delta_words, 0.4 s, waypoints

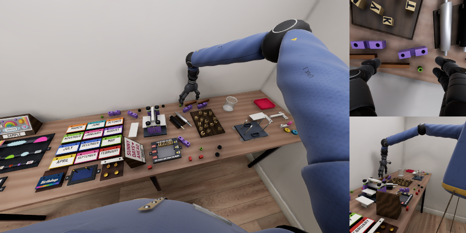R 123 654 769, -1 100 2, -92 0 -40, 131, tips 0 -77 177, 15 76 178, -15 76 178. Base. Camera 755, 0 75 67, 100 0 0

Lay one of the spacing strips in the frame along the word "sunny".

R right 26 down 25 away 62 tipaway 1 ccw 2 close 1t500499500i500499499m500499499 B500500500
